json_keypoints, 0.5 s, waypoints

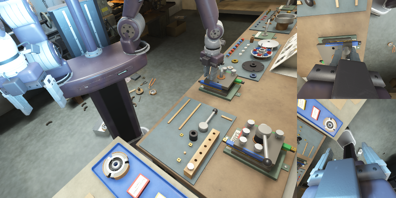R 330 -207 330, 0 0 -100, -34 -94 0, 94. L 281 456 101, 0 0 -100, -99 -12 0, 29. Base. Camera 790 -48 613, -71 23 -67, 45 88 -16
{"right": {"points": [329.6, -207.5, 449.7, 348.9, -153.9, 329.8, 310.2, -261.1, 329.7]}, "left": {"points": [281.2, 456.7, 220.8, 256.3, 453.2, 100.9, 305.3, 459.0, 100.7]}, "base": [0.0, 0.0, 0.000]}

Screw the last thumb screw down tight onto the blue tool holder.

{"right": {"points": [329.5, -207.3, 449.8, 348.8, -153.6, 329.8, 310.0, -260.8, 329.8]}, "left": {"points": [282.7, 455.9, 240.3, 259.0, 452.1, 120.4, 305.3, 458.0, 120.2]}, "base": [0.1, 0.0, 0.000]}
